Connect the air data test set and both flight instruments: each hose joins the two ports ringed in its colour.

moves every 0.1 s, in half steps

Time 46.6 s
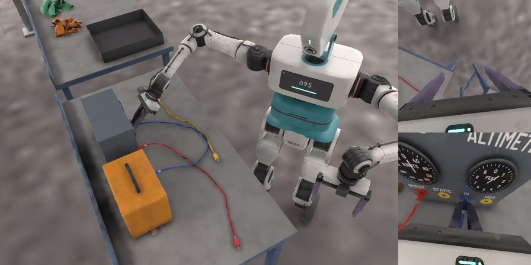C549 R406793519441574469454500589015e490723597 L604765392500600500588500452128e672709420

hold
hold
hold
R484498493
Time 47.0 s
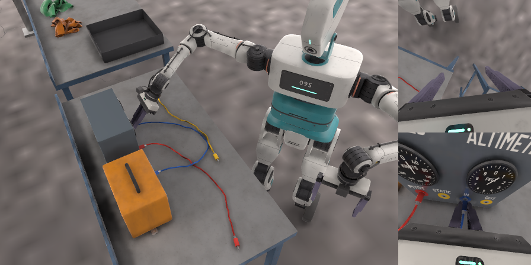C549 R406793519441575469454500589015e490723597 L604765392500600500588500452128e672709420

R479498489498500504500
R477496486
R471494482496500506500
R465494480495500508500
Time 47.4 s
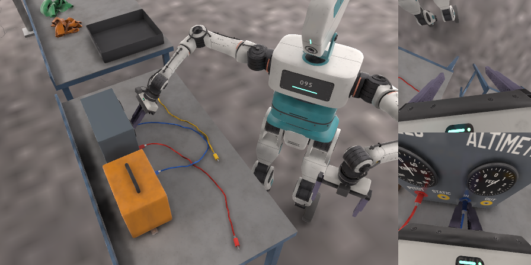C549 R405793519442575470454500589015e489724595 L604765392500600500588500452128e672709420

R463492478495500510500
R463492478493500512500
hold
R481494489495498508500
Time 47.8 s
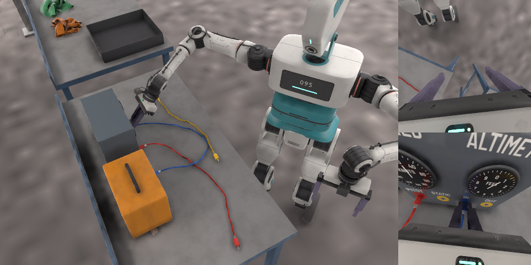C549 R403794518441575470454499589015e488724594 L604765392500600500588500452128e672709420

R490496495496498504500
R498496500
R504498502498500502500
R504498502
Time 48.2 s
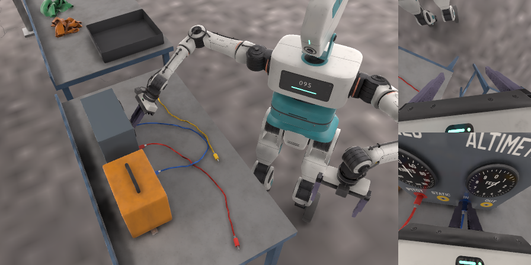C549 R403794518441574469454500589014e489723596 L603765392500600500588500452128e672709420

hold
hold
R502498500
hold
hold
R502498502
R500500500
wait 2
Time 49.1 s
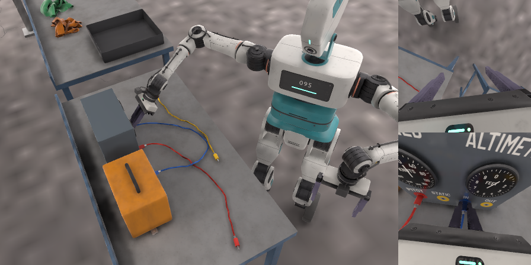C549 R403794518441574469454500589015e489723596 L603765392500600500588500452128e672709420

hold
R500500500500500500515
hold
hold
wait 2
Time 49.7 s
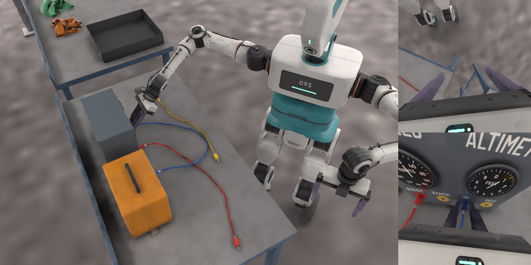C549 R403794518441574469454500589030e489723596 L603765392500600500588500452128e672709420

hold
R504496502
R511484509500502500500
R519472513500504500500
R523466520500514500500
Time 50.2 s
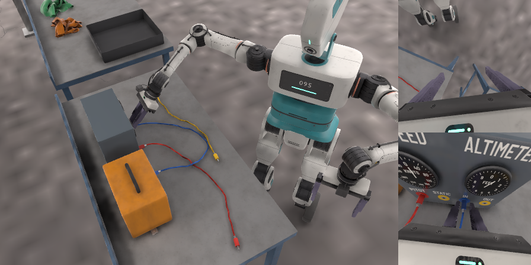C549 R406790519440574470455500589030e491723598 L603765392500600500588500452128e672709420

R522466526500526500506
R521470540500532500500
R520478553500534500500
R520488559500536500500
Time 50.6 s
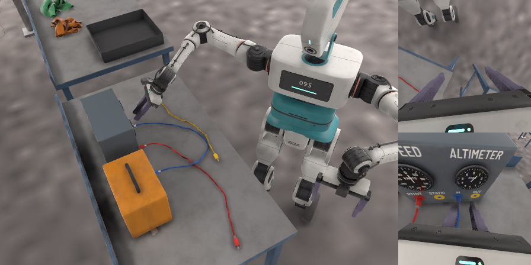C549 R411784528435574484476500597036e494722602 L603765392500600500588500452128e672709420

R518494563502536500500
R516498563502534500500e511502513
R516500565500536500500e511504513
R516502565500536498500e509502511
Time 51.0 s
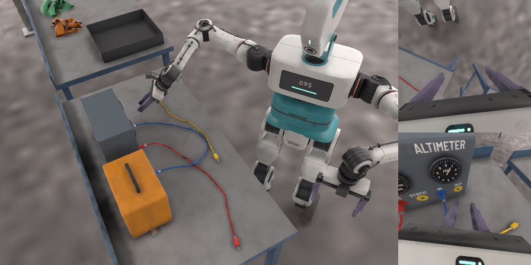C549 R415783542433574502504500600036e497721605 L603765392500600500588500452128e672709420

R516502565500536498500
R518504565500536500500
R518504563500536500500
R518504563502534500500
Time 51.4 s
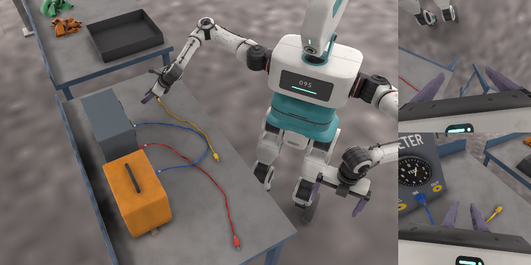C549 R418783555435574518527501596036e499721607 L603765392500600500588500452128e672709419

R518504565502534500500
R518504565500536498500
R518506563500536498500e504506504
R516508563500536500500
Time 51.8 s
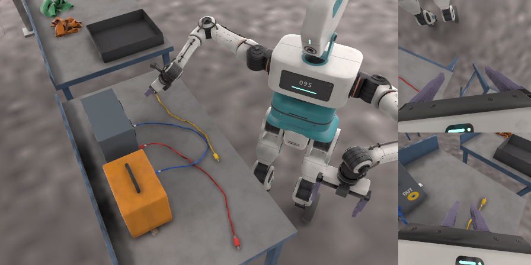C549 R423784571444574537555500584036e500720609 L604765392500600500588500452128e672709420

R514512563500536500500
R514516563502536500500
R512520559502534500500
R505522546500528500500
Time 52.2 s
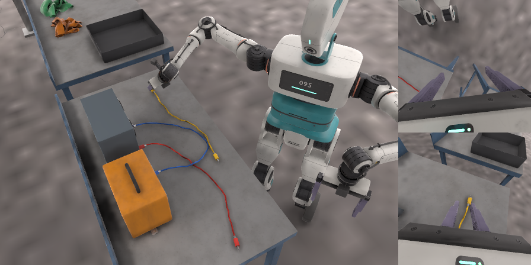C549 R426788585456574551575500566036e500720609 L603765392500600500588500452128e672709420

R502520534500522500500
R501516522500516500500
R499512512500510498500
R500508506
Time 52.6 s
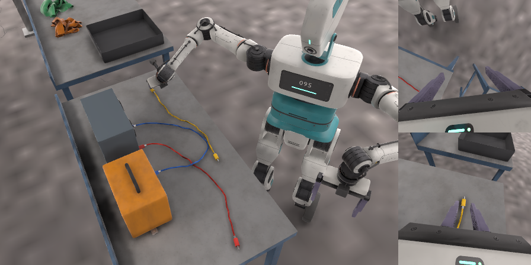C549 R426792590463574556583500555036e498721607 L603765392500600500588500452128e672709420

R500504504
hold
hold
R498502502
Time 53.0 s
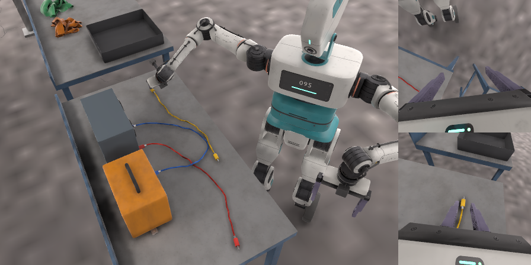C549 R426792591464574556584500555036e498721607 L603765392500600500588500452128e672709420

R491516509
R483530517500500502500
R481542521e494510496
R483546519
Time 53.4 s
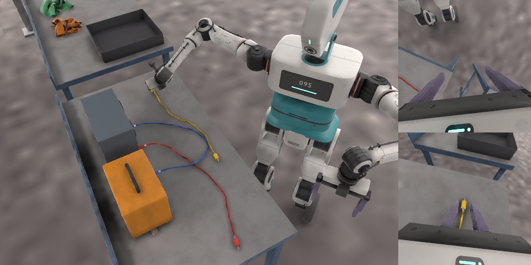C549 R423798594463574556584500555036e497722606 L603765392500600500588500452128e672709420

R489538513
R493528512
R496516506
R498508502
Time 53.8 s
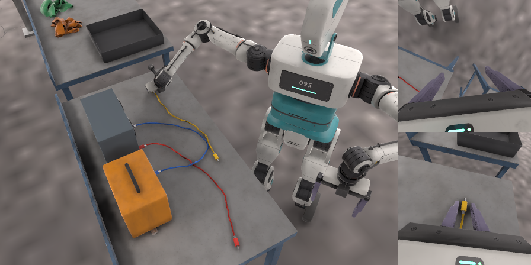C549 R421805597463574556584500555036e496722605 L603765392500600500588500452128e672709420

hold
hold
hold
R500500500500498500464
hold
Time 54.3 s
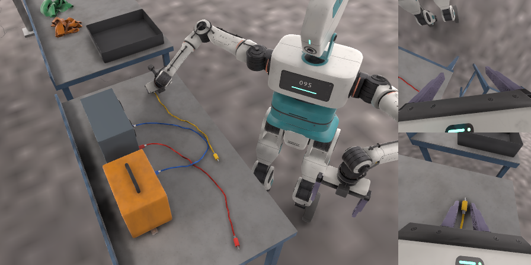C549 R421805597462574556583500555036e496722605 L603765392500600500588500452128e672709420

R500500500500500500500
hold
hold
hold
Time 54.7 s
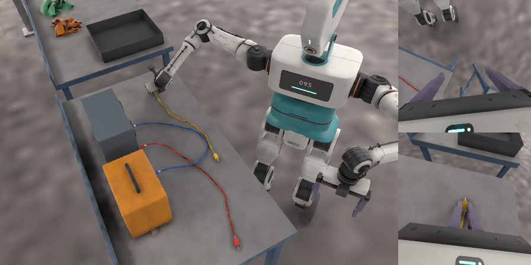C549 R421805597462574556583500555015e496722605 L603765392500600500588500452128e672709420

R500492496500498500500
R499482490500496500500
R497474484500488500500
R493468478500478500500
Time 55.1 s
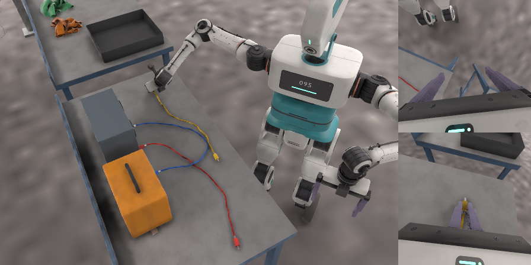C549 R420802595460574554581500559014e497721606 L603765392500600500588500452128e672709420

R492464471500472500500
R490466463500468500500
R491468457500464500500
R489472451500464500500e517498515
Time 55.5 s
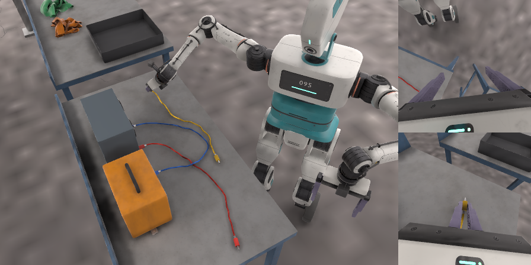C549 R418794587448574543564500577014e502719610 L603765392500600500588500452128e672709420

R491476449500464500500e515502513
R489480447500464500500
R490484445500464500500
R492486443500464500500
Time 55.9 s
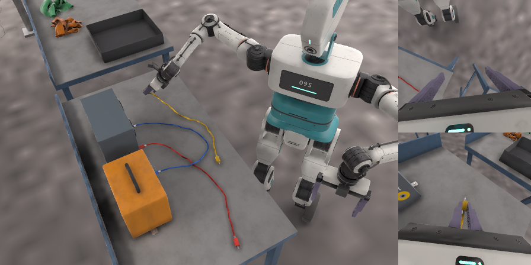C549 R416790575439574527540500592014e504719612 L603765392500600500588500452128e672709420

R492486443498464500500
R492490443498466500500e506500504
R492490443500466500500e502504502
R492490443500464500500e500504500
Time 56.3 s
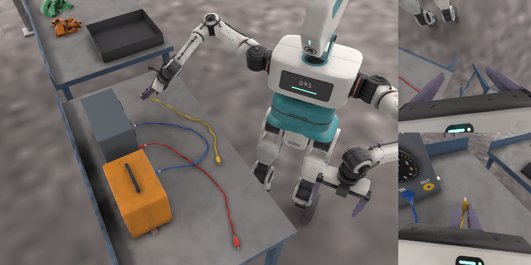C549 R414787562434574510514500599014e505719613 L604765392500600500588500452128e672709420

R492494443500464500500
R490496443500464500500
R486498443500464500500
R484504445498464498500
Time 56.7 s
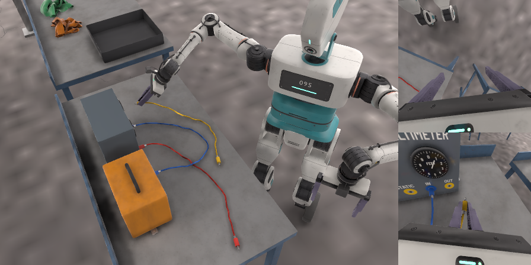C549 R412786550434574491486499599014e504718612 L603765392500600500588500452128e672709420

R479512451498464498500
R475518454500464500500e481510485
R474520464500468502500
R476520474500474502500
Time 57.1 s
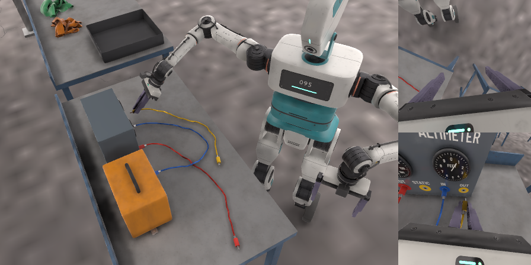C549 R407789540439574474461500592015e500719608 L603765392500600500588500452128e673709419

R481520487500482500500
R483516489
R484512493500498500500
R492506495
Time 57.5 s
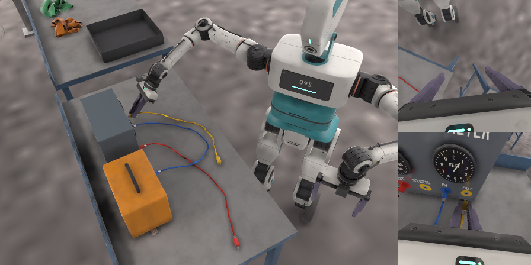C549 R403793537441574469453501588015e496720605 L603765392500600500588500452128e673709419

R498502500
R500500500
hold
hold
R494500498
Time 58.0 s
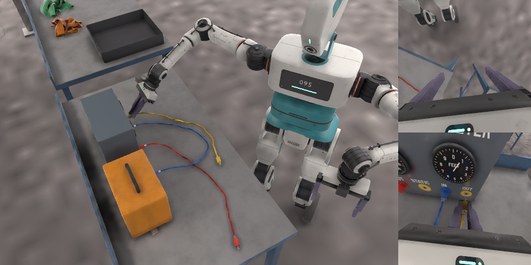C549 R402793537441575469453500588015e496720605 L603765392500600500588500452128e673709419

R490500495
R486500493
R484500493
R484500493
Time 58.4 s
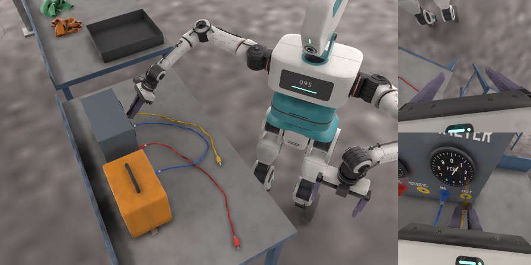C549 R399794535441575469453500588015e494721603 L603765392500600500588500452128e673709419

R486500493
R486500493
R486500493
hold
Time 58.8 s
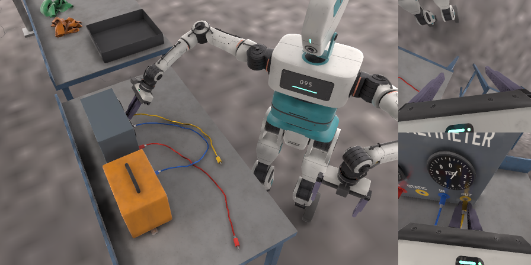C549 R398793534442575469453500588015e492721601 L604765392500600500588500452128e673709419

R488500495
hold
hold
R485500491
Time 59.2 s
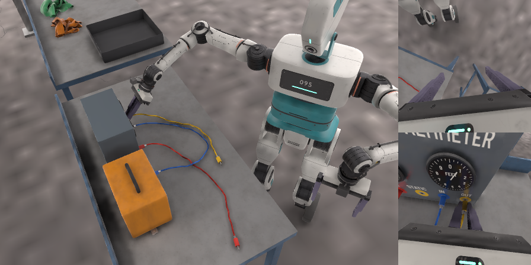C549 R397793534442575469453500588015e492721600 L604765392500600500588500452128e673709419

R479498487498500504500
R477498484498500506500
R471496480497500508500
R466496476495500508500
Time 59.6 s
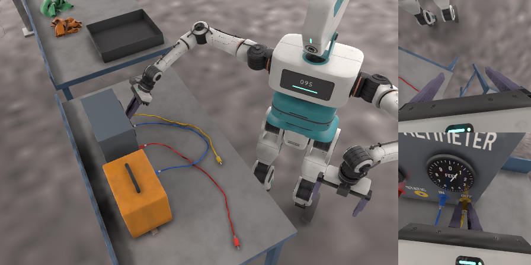C549 R396793534442576470454499589015e491722599 L604765392500600500588500452128e672709419

R462494473493500510500
R464494474
L496502498
R479496483493498508500
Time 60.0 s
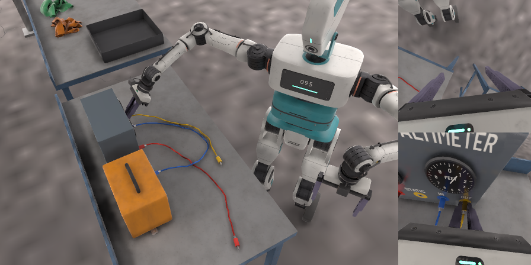C549 R395793533442576470454499589015e490722598 L604765392500600500588500452128e673709419

R488498493496498506500 L494502498
R496498498498498504500
R502500500498500502500
R502500500
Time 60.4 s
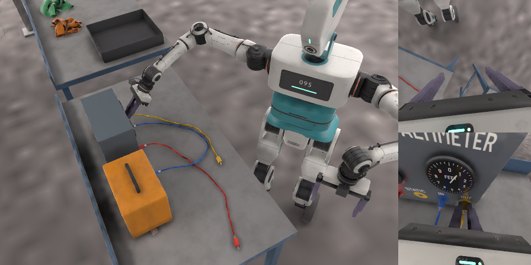C549 R395793533441575469454500589015e491721599 L603765392500600500588500452128e673709419

hold
hold
R502500500500498500515
hold
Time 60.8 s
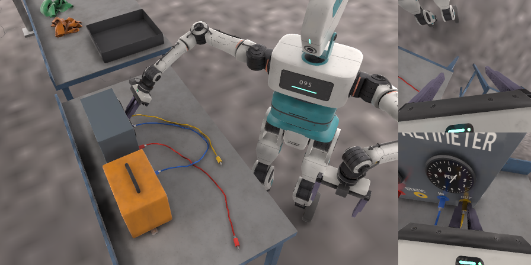C549 R395793533441574469453500588015e491721599 L603765392500600500588500452128e673709419

hold
hold
hold
hold
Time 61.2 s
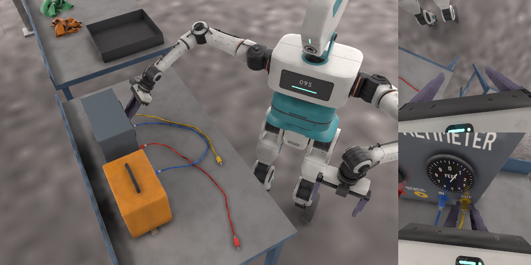C549 R396793534441574469453500588030e492721600 L603765392500600500588500452128e673709419

R506492504
R513476509
R530462506500496500500
R548456499500488500500e536496538
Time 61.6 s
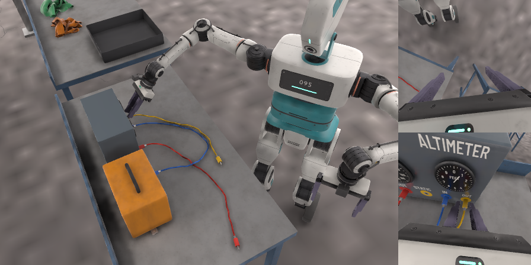C549 R401788535442574467451500587030e495720603 L603765392500600500588500452128e673709419

R569462487500480500506
R586476468500474498500
R593488454500472500500
R598500448500470500500e527494522
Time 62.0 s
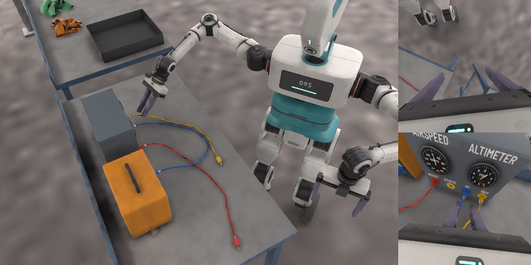C549 R417783529448574458437499578030e503718611 L603765392500600500588500452128e672709420

R598504444500470498500e521498517
R596504444498470498500e515500513
R596504446498470498500e513498511
R598506446500470500500e508496505
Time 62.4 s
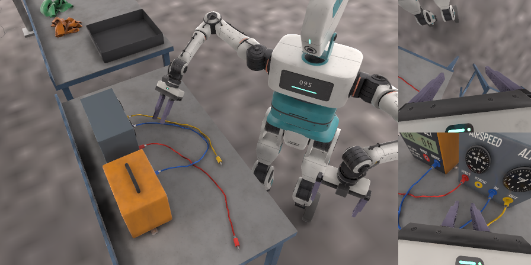C549 R441784515460574446420500560036e507717614 L603765392500600500588500452128e672709419

R598506446500470500500e504500502
R596502446500470498500e500502502
R598504446500470498500e494500498 L500500500
R598506446500470498500e488502493
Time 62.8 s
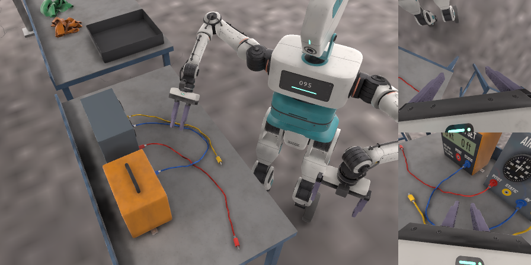C549 R463785504473575439408500540036e507717614 L603765392500600500588500452128e672709420

R598504446500470498500e483506489
R598504448500470500500
R598504448498472500500
R598504448498472498500
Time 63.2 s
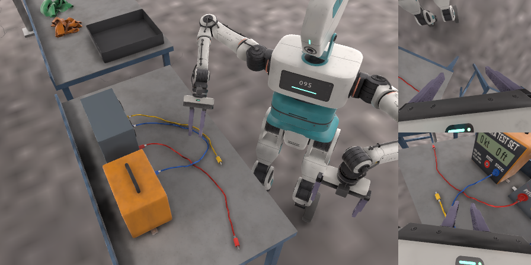C549 R485785492487574434402500519036e502718610 L603765392500600500588500452128e672709420

R596508448500470498500
R594516446500470500500
R582522449500472500500
R561526456500478498500
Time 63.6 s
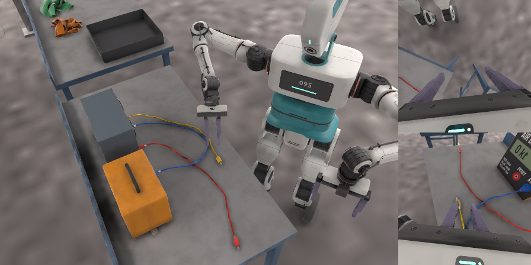C549 R504789481502575433400500497036e491721599 L603765392500600500588500452128e672709420

R540526467500484498500
R524524478500490500500
R511516487
R505508492498498500500
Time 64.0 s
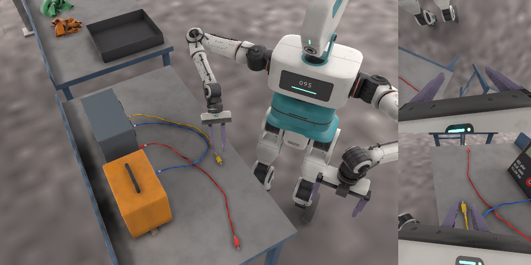C549 R508793476506574434400500491036e486724591 L603765392500600500588500452128e672709420

hold
R500500500500500500500
hold
hold
R500514504
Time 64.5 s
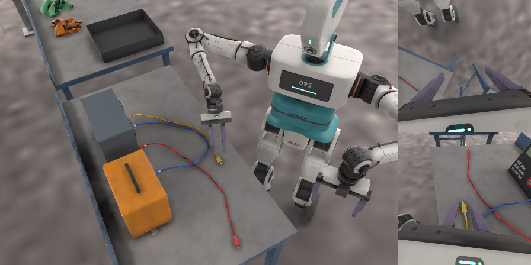C549 R508794476506574433400500491036e486724591 L603765392500600500588500452128e672709420

R497530508
R498538500
R499540492
R501534490
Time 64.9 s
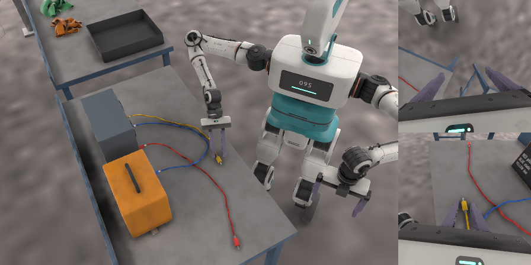C549 R508802475506574433400500491036e484725589 L603765392500600500588500452128e672709420

R501524492
R500512494
R500506496
hold
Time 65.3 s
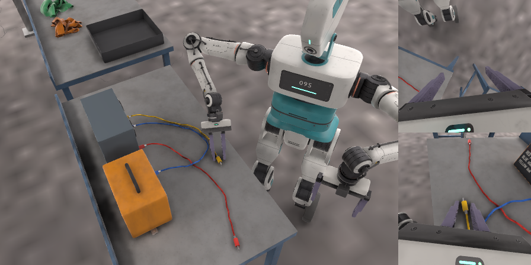C549 R508805474506574433400500491036e483727586 L603765392500600500588500452128e672709420

hold
hold
R500500500500498500464
hold
hold
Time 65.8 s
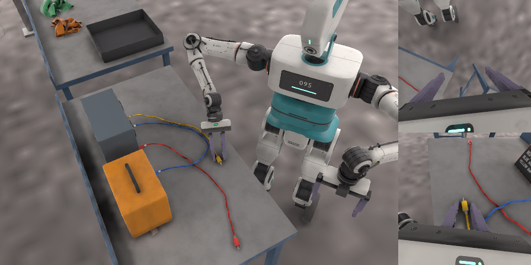C549 R508805474507574433401500490036e483727586 L603765392500600500588500452128e672709420

hold
hold
hold
R496492504502502500500
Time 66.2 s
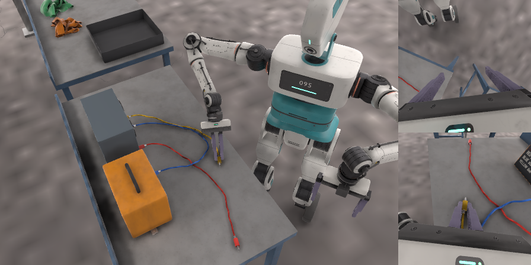C549 R508805474507574433401500490015e483727586 L603765392500600500588500452128e672709420

R487476507502504500500
R475460510500510500500
R459452517498520500500
R440450524500530500500e525486546
